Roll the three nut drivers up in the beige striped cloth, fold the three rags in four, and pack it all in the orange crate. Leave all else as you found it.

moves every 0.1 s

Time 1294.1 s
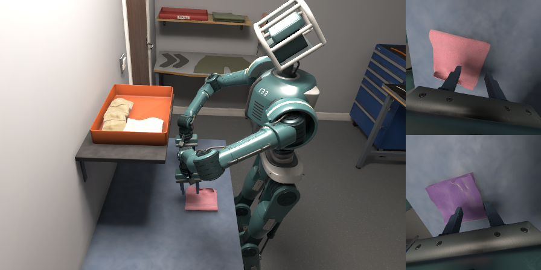C535 R499748551511599500401511499050e529666611 L504746486513599500401513499054e517654424

hold
hold
hold
R500508500 L499508501
R500515499 L499515501500500500497
R501518499 L500518501
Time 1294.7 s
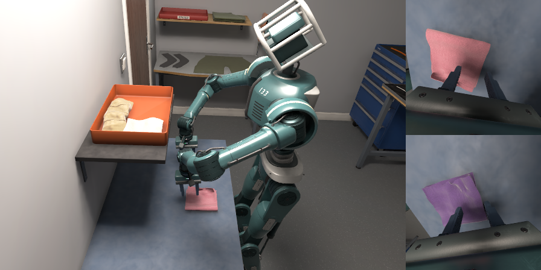C535 R499751551511599500401511499050e529667610 L504749486513599500401513499052e517656425

R501517499500500500503 L500518501
R501517499 L500517501
R500516499 L500516502
R500510500 L499510501
hold
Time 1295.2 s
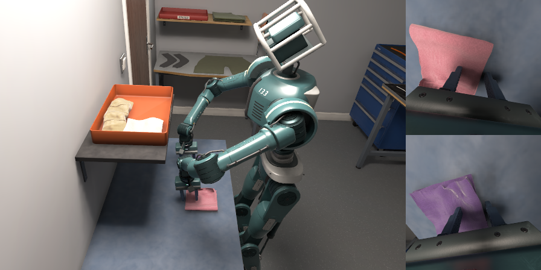C535 R500759550511599500401511499053e529671607 L504758487513599500401513499051e518661428

L500500500
R500500500
hold
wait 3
R500502500 L500501500
R500503500 L500502500
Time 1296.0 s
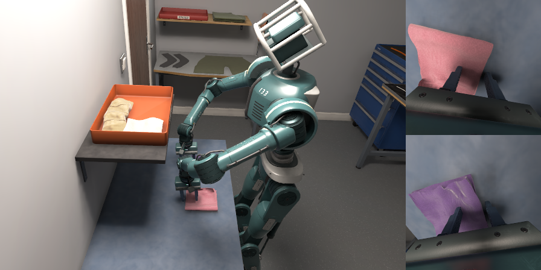C535 R500760550511599500401511499053e529671607 L504758487513599500401513498051e518661428

R501503500500500499500 L500502500
L500503500
hold
hold
R501502500 L500502500
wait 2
R501502500499500499495 L501501500500500499496
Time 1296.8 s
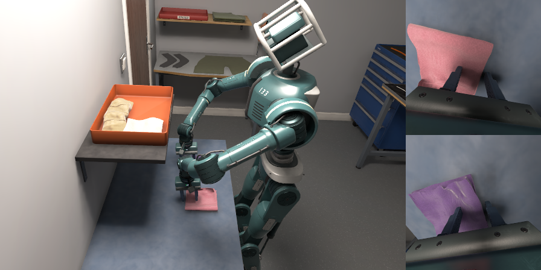C535 R500760550511599500401511499053e529671607 L504758487512599500401512498051e518661428

R502502500 L502501500
R504502500500500498492 L503501500500500498495
R505502500 L504502500
R505502500500500497495 L504502500500501498495
R506502500500500497500 L505501500500501497500
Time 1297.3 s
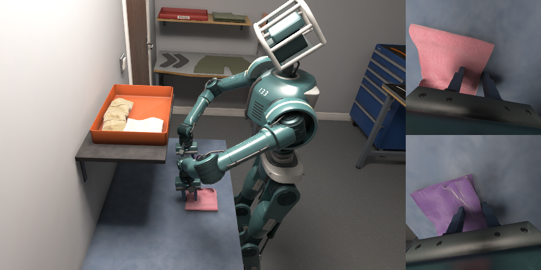C535 R500760550513599500401513499039e529671607 L504758487514599500401514499039e518661428

R506503500500500497493 L505501500500500497492
R506502500500500496500 L505502500500500497495
R506502500500499496495 L504501500500500497497
R506502500500499496500 L504502500500500497500
R505502500500500496495 L504501500500500496494
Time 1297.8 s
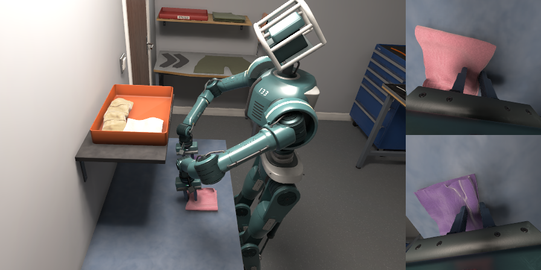C535 R502759550517599500401517498029e529671606 L506758487518598501402518499029e518662428

R505502500500500496500 L505501500500500496500
R505502501500500495494 L505501500500500496492
R506502501500500494500 L505502500499500495500
R505502500500500495495 L503501500499500496496
R505502500 L504501500500500497500
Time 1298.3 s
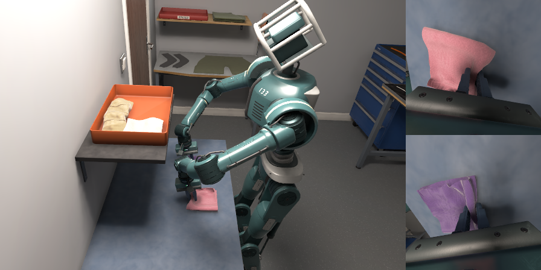C535 R503759550524597500403524499015e528672605 L507758487525597500403525499015e518663429

R505501500500500498493 L503501500500500499492
R503501500500500499493 L502501500500500500492
L499501500500500500495
R500502500 L498502500500500500495
hold
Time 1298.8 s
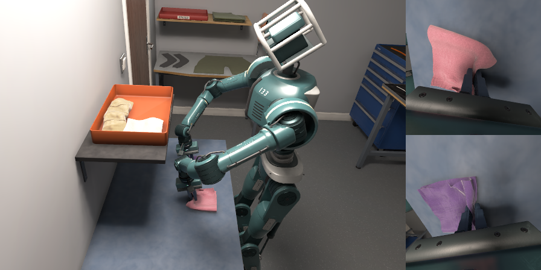C535 R504759550525597500403525498009e529672605 L508758487526596500404526499006e518663429

L499501499
hold
hold
L499502499
hold
hold
hold
R500502500 L498501499
hold
hold
L499502499
hold
hold
L498501499
hold
hold
L499502499
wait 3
L498501499
hold
hold
L499502499
hold
L499501499
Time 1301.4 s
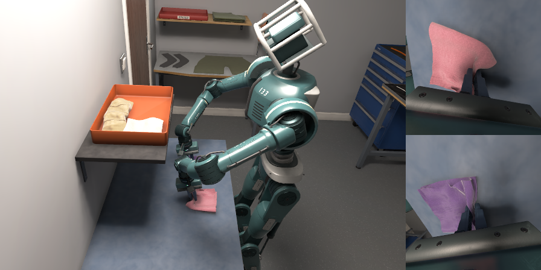C535 R505759550525597500403525498009e529672605 L508758487526596501404526499006e518663429

hold
hold
hold
hold
hold
L499502499
hold
hold
hold
hold
L498501499
hold
L499502499
hold
L499501499
hold
hold
hold
hold
L499502499
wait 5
R500498500500501501500 L499497499500500502500
R501494500500501503500 L499493499500500503500
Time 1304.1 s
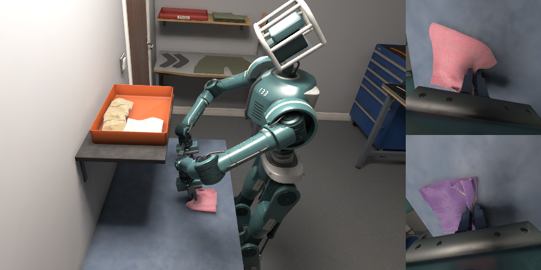C535 R505759550525597500403525499007e529672606 L508757487525597501403525499006e518662429

R501491500500500503500 L499491500500500503500
R501490501500500503495 L500491500500500503500
R501490500500500503500 L500491500499500503500
R502490500500500503500 L501490500500500503500
R502491500500500503500 L501491500500500503500
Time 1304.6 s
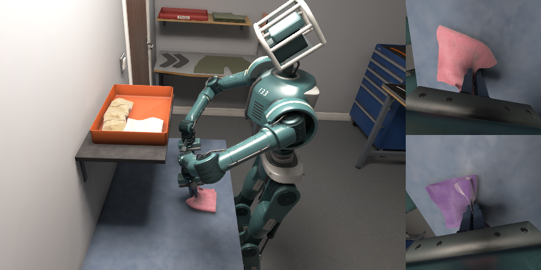C535 R506753551519598500402519499003e530669609 L509752487519598500402519499006e518659426

R502491500500500503500 L501491500500500503500
R502491500500500503500 L500491500500500503500
R503491500500500503500 L501491500500500503500
R503491500500500502500 L501491500500500503500
R504491500500500502500 L501490500500500503500
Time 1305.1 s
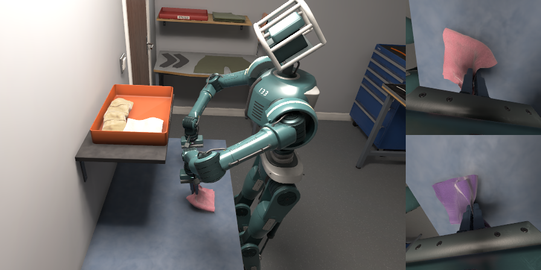C535 R507748551514599500401514499003e531667613 L509746487513599500401513499006e518655423

R503491500500500503500 L501491500499500503500
R503492500500500503500 L501492500499500503500
R502495500 L501495500
L500498500
hold
hold
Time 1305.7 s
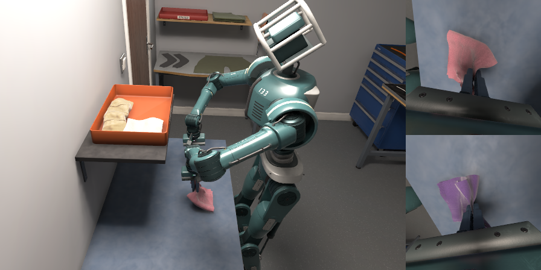C535 R508745550511599500401511499003e532665615 L510744487510599499401510499006e517653422

hold
R502500501500500495500 L502501500500500494500
R505500501500500489500 L504501500500500488500
R505500500500500486500 L505500500500500487500
R505499499500500486500 L506499499500500487500
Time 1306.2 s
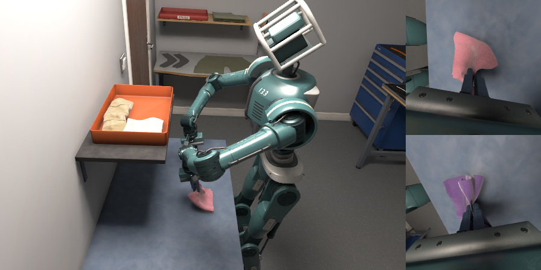C535 R510745551524597500403524499003e530666613 L511744487524597499403524499006e517654424

R506499500500500486500 L506500499501500486500
R506499500500500487500 L506500500501499486500
R505499500500500487500 L505499501500499487500
R505499500500500486500 L505499500500500487500
R505499501501500486500 L505499500500500486500
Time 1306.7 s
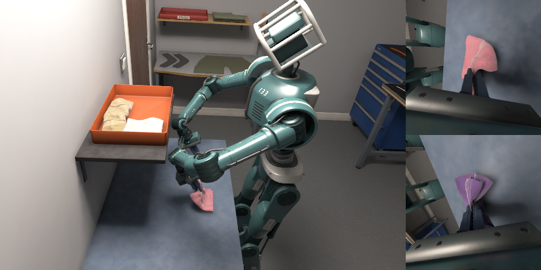C535 R513745551548588500412548499003e527668607 L514743487548588501412548499006e517659428

R506497500501500487500 L506498499500500487500
R510494500500500492500 L511494500500500492500
R515490501 L515490500
R517488501 L516488500
R517488500 L516488501
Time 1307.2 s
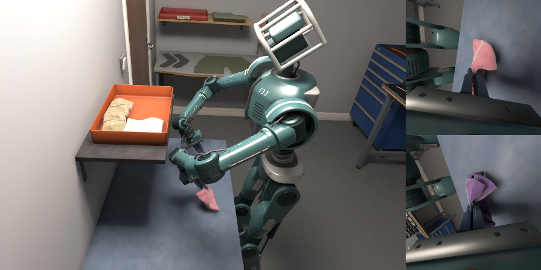C535 R520740551558581500419558499003e528668607 L521738487558581500419558499006e518659427

R517488500 L517489500
R517488500 L517489500
R517488500 L517488500e500490492
R515489501 L515489501e500492494
R509493501 L510493500
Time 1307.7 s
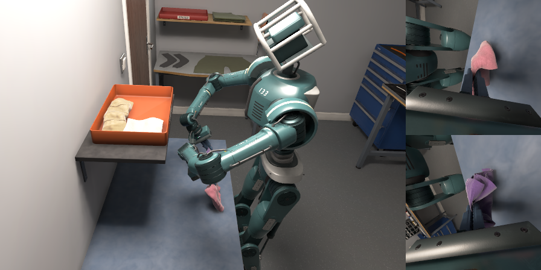C535 R529734551558581500419558500003e531666613 L530732487558581500419558499006e518655422

hold
R500500499
hold
hold
hold
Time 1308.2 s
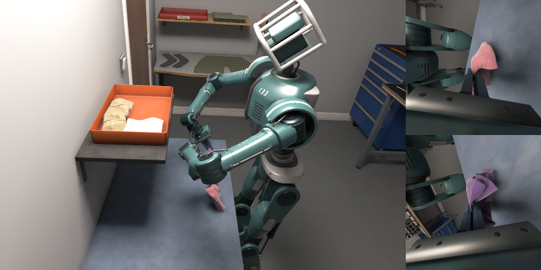C535 R529733551559581500419559500003e531666614 L531732487559581500419559499006e518655422

hold
hold
hold
hold
hold
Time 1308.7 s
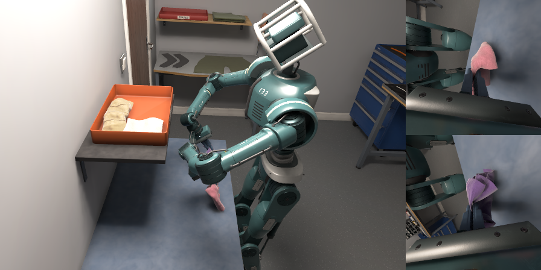C535 R529734551559581500419559500003e531666614 L531732487559581500419559499006e518655422

hold
hold
R501490502500500504500 L500484497500500505500
R502481503500500507500 L499467493500500510500
R502477504500500508500 L498461490500500512500
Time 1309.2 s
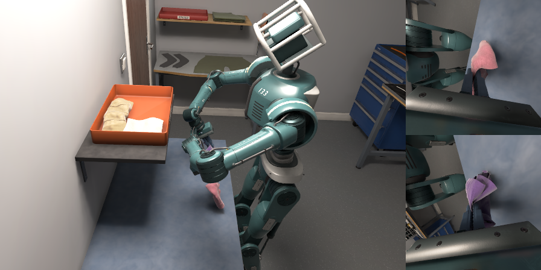C535 R530728552552585500415552499003e532663616 L530723485550587500413550499006e519650418

R500477504500500508500 L497462489500500512500
R498477503500500508500 L495462489500500511500
R497478503500500508500 L494462489500500511500
R497478504500500508500 L493462488500500511500e510472483
R496477504500500508500 L492462488499500511500e511470485
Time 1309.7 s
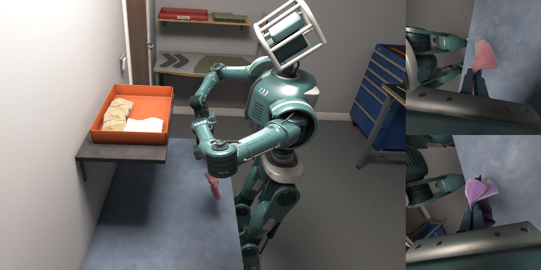C535 R528715554538593500407538500003e534656623 L527702478529596500404529499006e524634406

R496477504500499508500 L492462488499500512500e513475486
R495478504500499509500e502485507 L491462489500500512500e515478485
R494478503500500509500 L491462488500500511500
R494477503500500508500 L491461488500500511500
R494477504500500505500 L490461489500500512500
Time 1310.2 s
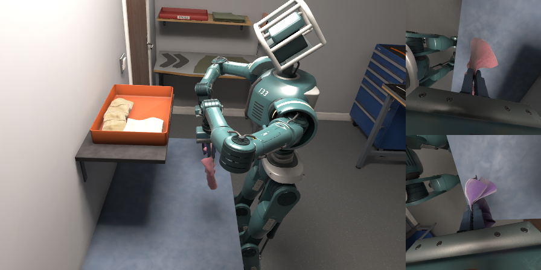C535 R525703556523597500403523499003e536648627 L522680471506600500400506499006e533622398

R494477504500500503500 L490462489499500511500
R494477504 L491462489499500507500
R494478503 L492461489500499503500e514484493
R494478503 L493461489
R494479503 L494461490
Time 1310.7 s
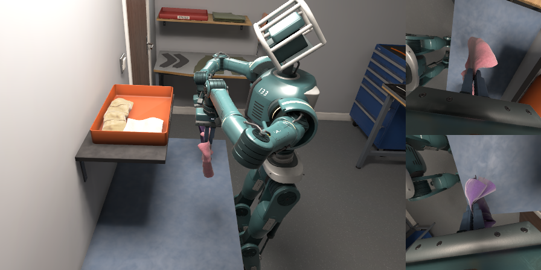C535 R522691558521598500402521499003e536642628 L518661466497600500400497498006e541613394

R497487502 L493461490
R499496501 L493461490
L494461491
L494461493499500501500e504485503
L492462496499500503500e502483506
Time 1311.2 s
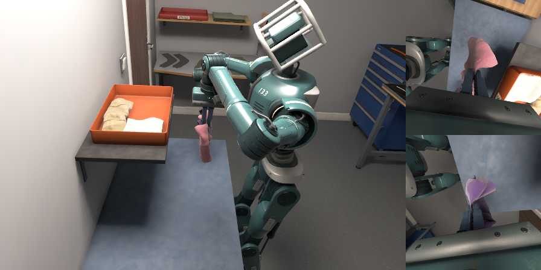C535 R521688558521598500402521499003e536641628 L514637460496600500400496499006e544606394

L490463500500500504500e500482509
L486464504500500504500e501477512
L482466507500500505500e503472515
L477470509500500505500e501474517
L473474511500500505500e498476520
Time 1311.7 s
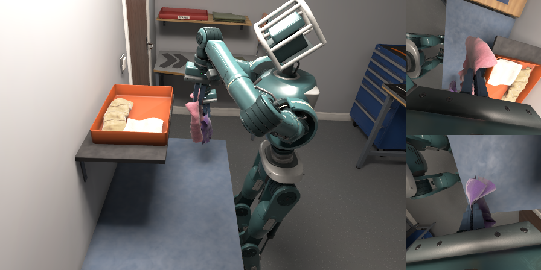C535 R521688558521598500402521499003e536641628 L505618464488599500401488499006e544594401

L470479512e494478524
L468484514e488484526
L466489515
L465494515499500501500
L464498516
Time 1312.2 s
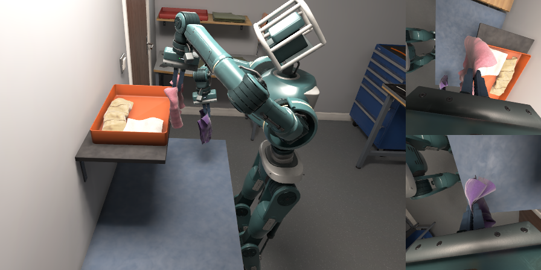C535 R521688558521598500402521499003e536641628 L486611472486599499401486499006e537586416

L465500516
L465503515
L467505514
L480504508
hold
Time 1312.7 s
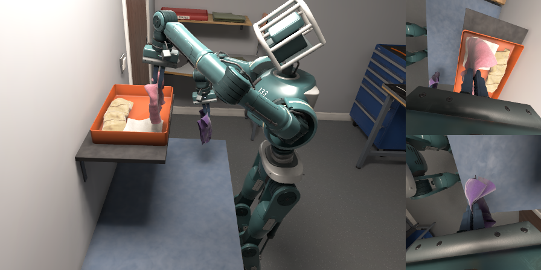C535 R521688558521598500402521499003e536641628 L471613479486599499401486499006e528587430

L500499500
hold
L500500500
hold
hold
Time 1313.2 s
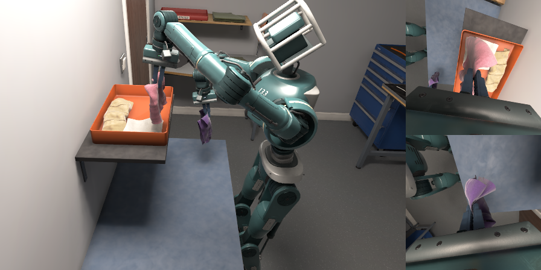C535 R521688558521598500402521499003e536641628 L471613479486599500401486499006e528587430

hold
hold
hold
hold
hold
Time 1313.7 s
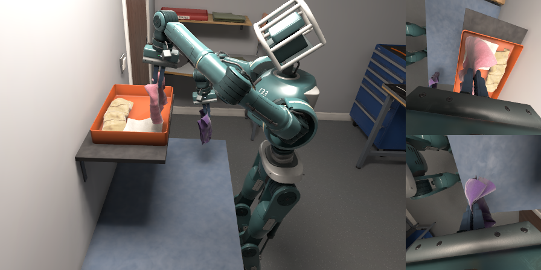C535 R521688558521598500402521499003e536641628 L471613479486599500401486499006e528587430

hold
hold
hold
hold
hold
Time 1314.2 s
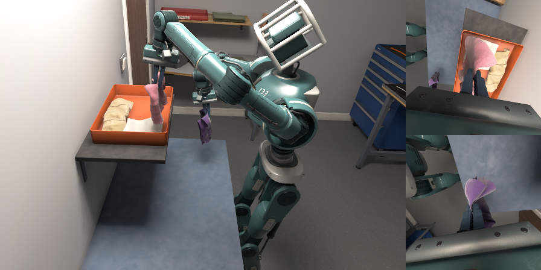C535 R521688558521598500402521499003e536641628 L471613479486599500401486499006e528587430

hold
hold
hold
hold
hold
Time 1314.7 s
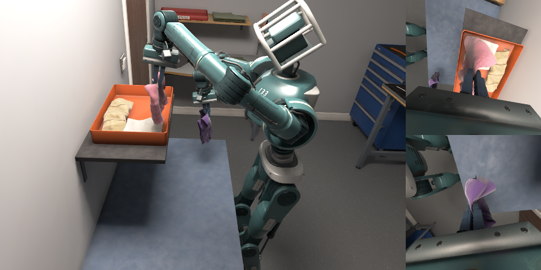C535 R521688558521598500402521499003e536641628 L471613479486599500401486499006e528587430

hold
hold
hold
hold
hold
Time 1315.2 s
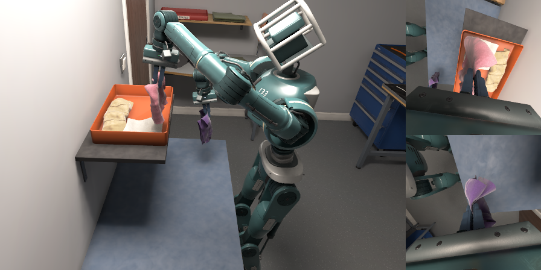C535 R521688558521598500402521499003e536641628 L471613479486599500401486499006e528587430

hold
hold
hold
hold
hold
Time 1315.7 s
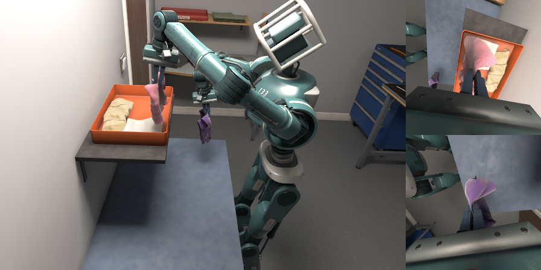C535 R521688558521598500402521499003e536641628 L471613479486599500401486499006e528587430

hold
hold
L496500499
L491500499
L488501500
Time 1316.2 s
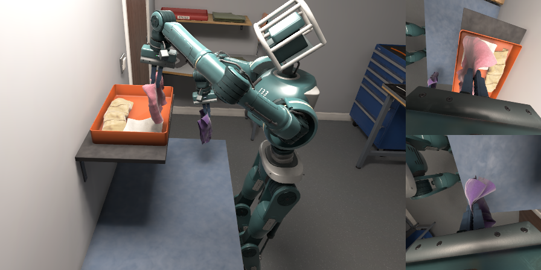C535 R521688558521598500402521499003e536641628 L470613479486599500401486499006e527587431

L488503500
L492508500
L497512500
L501514499
L504514500e502502491
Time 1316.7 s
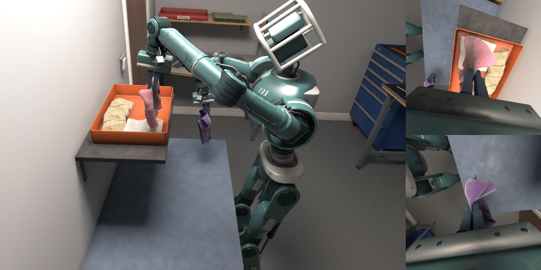C535 R521688558521598500402521499003e536641628 L466618479486599500401486499006e525590431

L506514501e503501491
L508513500
L507512500
L504511500
hold
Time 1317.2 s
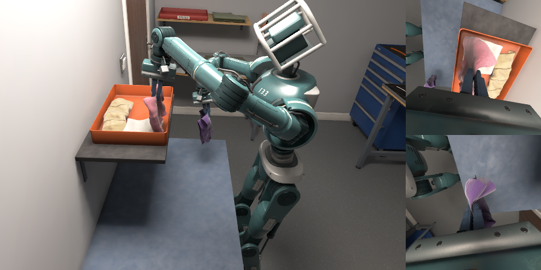C535 R521688558521598500402521499003e536641628 L470625479486599500401486499006e526591426

L500502500
hold
hold
hold
hold
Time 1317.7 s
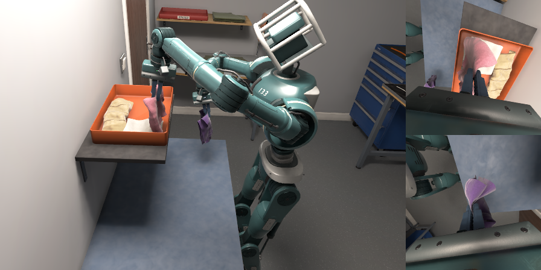C535 R521688558521598500402521499003e536641628 L469625479486599500401486499006e526591426

hold
hold
hold
hold
hold
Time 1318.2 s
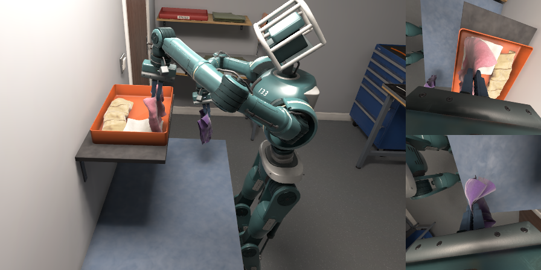C535 R521688558521598500402521499003e536641628 L469625479486599500401486499006e526591426

hold
hold
hold
hold
hold
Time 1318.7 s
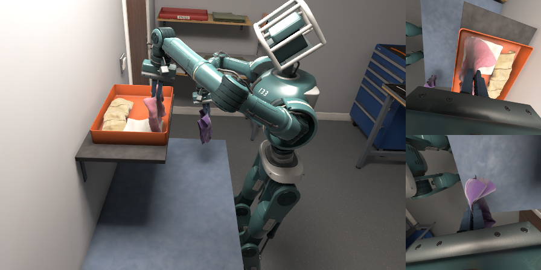C535 R521688558521598500402521499003e536641628 L469625479486599500401486499006e526591426

L500505500
L499509500
L496511500
L493510500
L491510500500500499500
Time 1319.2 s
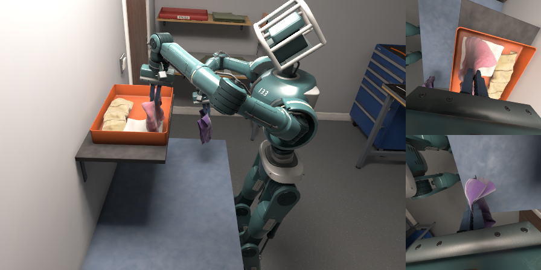C535 R521688558521598500402521499003e536641628 L467630479486599500401486499006e525593426

L489510499
L487510499500500498500
L486510500500500498500
L485511500500500498500
L485512500500500498500
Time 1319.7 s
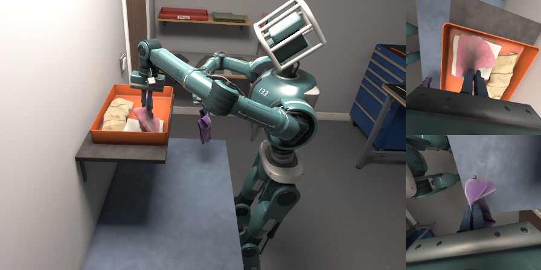C535 R521688558521598500402521499003e536641628 L460636479491600500400491499006e521597430

L486512500500500498500
L487513499500500498500
L488513499
L489513500500500499500
L494507500500500499500
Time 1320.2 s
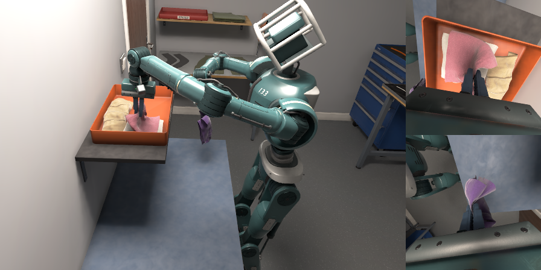C535 R521688558521598500402521499003e536641628 L453643478494600500400494499006e517602436

L498502500
hold
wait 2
L500500500
L500500501
hold
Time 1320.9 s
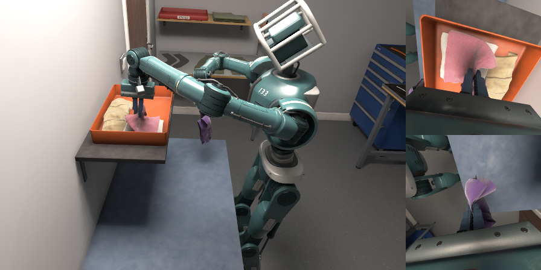C535 R521688558521598500402521499003e536641628 L453643479494600500400494499006e517602436

hold
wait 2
L495504500500500499500
L491509499500500498500
L490511499499500497500
L491510500499500497500
